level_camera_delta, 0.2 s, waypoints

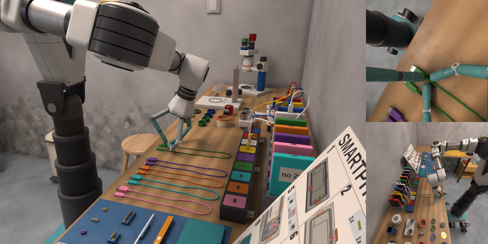R -60 421 837, -33 94 9, 90 34 -26, 11, tips 0 -12 167, 10 6 167, -10 6 168. Base. Camera 409, 0 36 93, 100 1 0

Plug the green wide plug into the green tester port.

R498506500500500500501t500500500i500500500m500500500 B500500500
